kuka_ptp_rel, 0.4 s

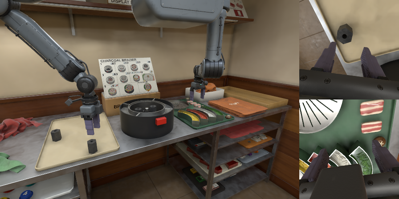R joints -11 -7 34 100 -8 -86 -28, 300 -420 103, 0 0 -100, 2 -100 0, 94. L joints 45 74 -124 121 -17 -41 -10, 115 343 114, 0 0 -100, 86 -51 0, 54. Torso joints 739. Base. Camera -564 373 448, 87 -40 -30, -42 -91 -1

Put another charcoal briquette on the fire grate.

L: PTP_REL {A1 -3.38, A2 -1.02, A3 0.87, A4 -4.70, A5 3.52, A6 2.80, A7 -3.05}
